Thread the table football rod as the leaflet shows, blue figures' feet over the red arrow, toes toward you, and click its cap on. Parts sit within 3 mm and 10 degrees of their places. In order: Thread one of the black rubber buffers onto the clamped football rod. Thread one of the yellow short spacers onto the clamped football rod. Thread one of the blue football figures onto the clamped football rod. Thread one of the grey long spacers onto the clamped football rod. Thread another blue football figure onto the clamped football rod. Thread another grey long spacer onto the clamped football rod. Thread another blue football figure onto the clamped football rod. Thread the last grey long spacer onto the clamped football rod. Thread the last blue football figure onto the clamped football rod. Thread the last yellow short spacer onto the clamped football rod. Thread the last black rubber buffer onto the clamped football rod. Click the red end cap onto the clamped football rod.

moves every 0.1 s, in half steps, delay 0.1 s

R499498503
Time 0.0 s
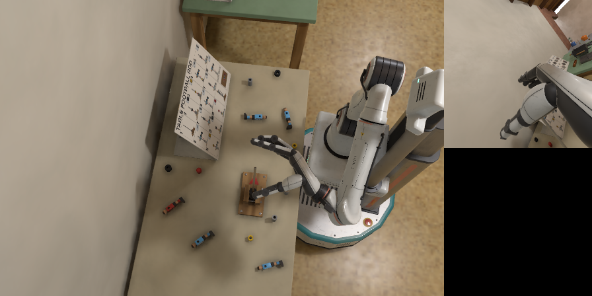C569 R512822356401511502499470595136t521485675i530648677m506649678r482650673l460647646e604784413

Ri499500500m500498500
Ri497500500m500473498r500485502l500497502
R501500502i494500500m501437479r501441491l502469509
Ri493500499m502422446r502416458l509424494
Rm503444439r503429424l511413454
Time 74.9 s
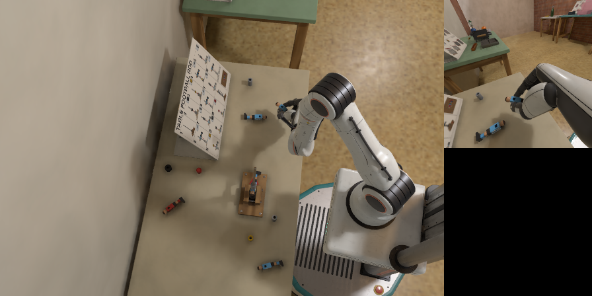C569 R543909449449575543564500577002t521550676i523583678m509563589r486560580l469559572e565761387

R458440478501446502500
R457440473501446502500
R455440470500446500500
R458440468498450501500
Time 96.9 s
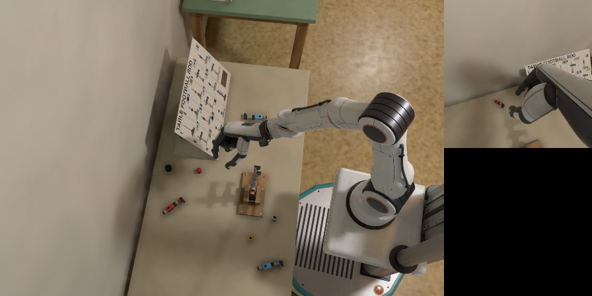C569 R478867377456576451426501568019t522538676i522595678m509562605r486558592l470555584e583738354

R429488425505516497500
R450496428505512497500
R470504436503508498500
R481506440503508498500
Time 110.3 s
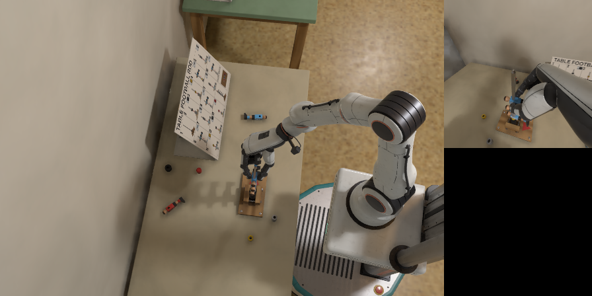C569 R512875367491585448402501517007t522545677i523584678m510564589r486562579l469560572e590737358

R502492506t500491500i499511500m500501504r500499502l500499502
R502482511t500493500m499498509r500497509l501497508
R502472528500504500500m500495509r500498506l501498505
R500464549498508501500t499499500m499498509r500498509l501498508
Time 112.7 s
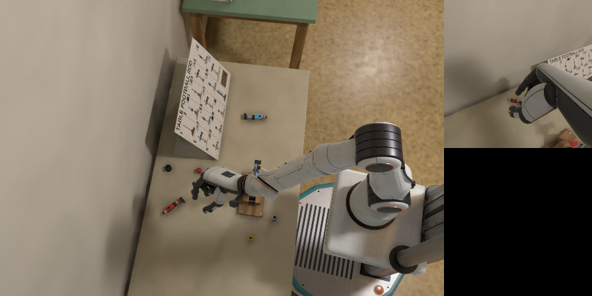C569 R467874340452579463440501580020t521537677i521596678m509562605r486557594l469556584e576739339

R544560448498528504500
R559566448497530502500
R572568453497534502500
R587574457497536502500
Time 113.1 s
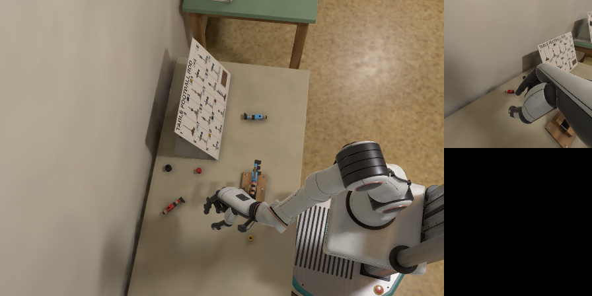C569 R479888329443578475460500592020t521537677i521596678m509562605r486557594l469556584e566744326

R595572466498538504500
R602570476498542501500
R605568483498544501500
R607566489497544499500
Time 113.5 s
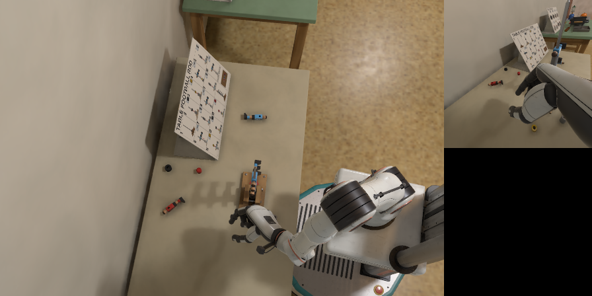C569 R500903324436576494491499600020t521537677i521596678m509562605r486557594l469556584e560756304

R607560497497546499500
R607556504497550499500
R603554509498552497500
R598552512498552497500
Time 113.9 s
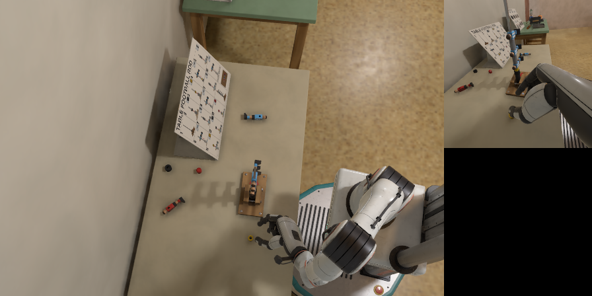C569 R523915326437576518527499596020t521537677i521596678m509562605r486557594l469556584e562767285

R588544515496552498500
R570536517496550498500
R549528518497544495500
R532522514497538495500
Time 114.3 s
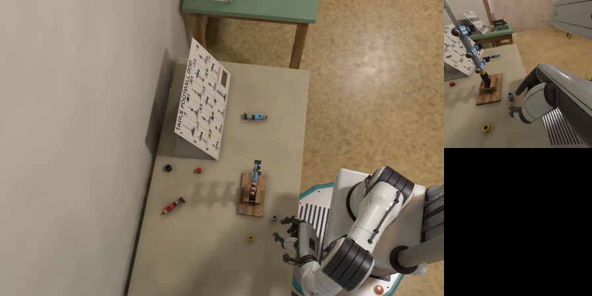C569 R540923330448576539559499580020t521537677i521596678m509562605r486557594l469556584e560775280

R516516509496528498500
R503510505497522499500
R499506503497514499500
hold
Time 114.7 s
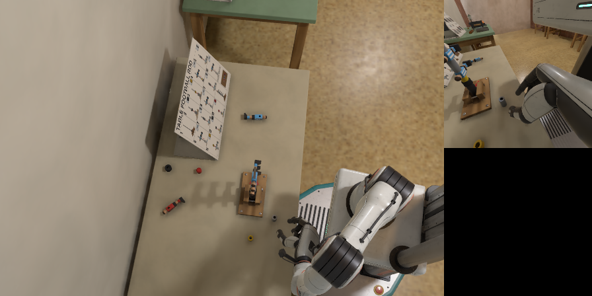C569 R543925332456577546572500569020t521537677i521596678m509562605r486557594l469556584e556777282

hold
R499500503500500500500
R491504511
R479510522
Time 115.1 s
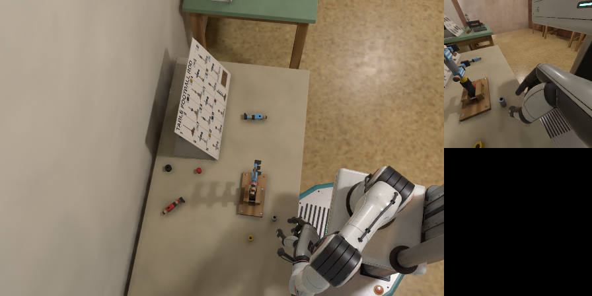C569 R542926333456577546572500569020t521537677i521596678m509562605r486557594l469556584e555777283

R471516532
R469520536
R474524530
R482526520
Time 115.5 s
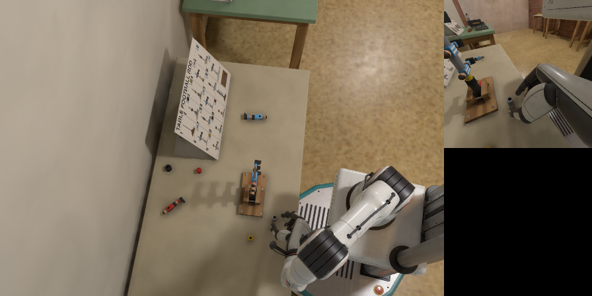C569 R536931339456577546572500569020t521537677i521596678m509562605r486557594l469556584e547782288

R491524511501500502500
R497518507
R499508503
hold
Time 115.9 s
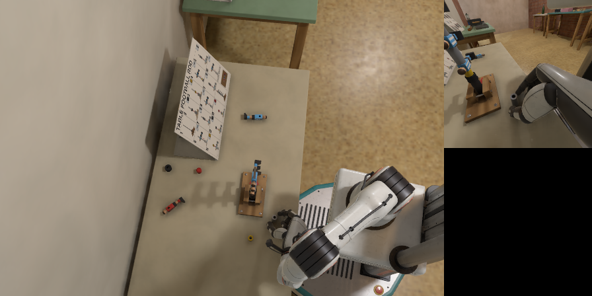C569 R535935341456577547573500569020t521537677i521596678m509562605r486557594l469556584e544786288

hold
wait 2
R502500503t500506500i500494500
hold
R502498503i500494500
